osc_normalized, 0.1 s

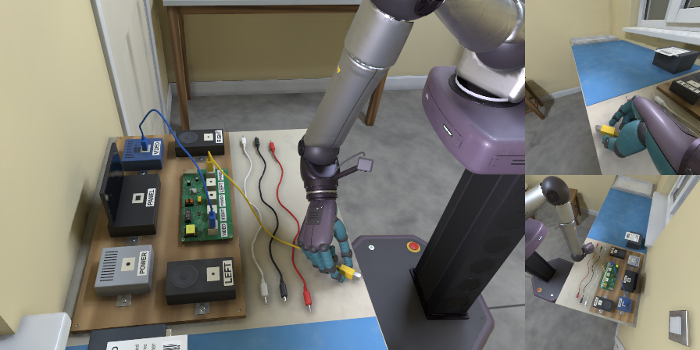R 352 255 15, -49 36 -80, 59 81 0, 9, tips 15 30 125, 15 66 125, 6 43 75, -10 40 66, -21 39 60. Base. Camera 545 690 656, -5 -74 -68, -100 4 3

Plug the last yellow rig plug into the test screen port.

[0.000, 0.000, 0.000, 0.000, 0.000, 0.000, 0.94, 0.000, 0.012, 0.002, 0.000, 0.000, 0.000, 0.000, 0.000, 0.000, 0.000, 0.000, 0.000, 0.000, 0.000, 0.000, 0.000, 0.000, 0.000]
